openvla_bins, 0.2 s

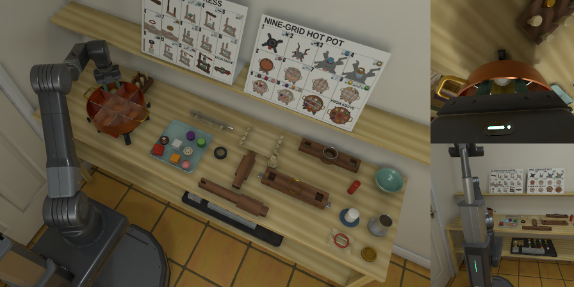R -475 -247 1580, 4 64 77, 95 -27 17, 44. Base. Camera 1336, 0 -53 -85

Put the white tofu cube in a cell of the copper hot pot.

128 123 121 128 128 128 101 128 128 128
